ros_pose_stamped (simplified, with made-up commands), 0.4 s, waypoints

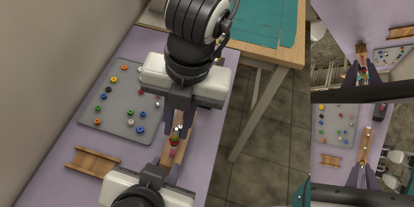R 379 -133 160, 0 0 -100, -100 0 0, 21. L 384 -72 111, -5 -70 -71, 100 -7 -1, 28. Base. Camera 355 151 605, 14 -59 -79, -96 -27 3
right_pose: {position: {x: 0.3794, y: -0.1333, z: 0.1600}, orientation: {x: 0.708, y: -0.707, z: 0.002, w: 0.001}}
right_gripper: {position: 0.0206}
left_pose: {position: {x: 0.3837, y: -0.0721, z: 0.1112}, orientation: {x: 0.674, y: 0.633, z: -0.280, w: 0.258}}
left_gripper: {position: 0.0278}
base: {forward: 0.0000, left: 0.0000, turn_left: 0.000}

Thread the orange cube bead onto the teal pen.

right_pose: {position: {x: 0.3793, y: -0.1333, z: 0.1650}, orientation: {x: 0.732, y: -0.682, z: 0.002, w: 0.001}}
right_gripper: {position: 0.0208}
left_pose: {position: {x: 0.3839, y: -0.0721, z: 0.1111}, orientation: {x: 0.674, y: 0.633, z: -0.280, w: 0.258}}
base: {forward: -0.0001, left: 0.0000, turn_left: 0.000}
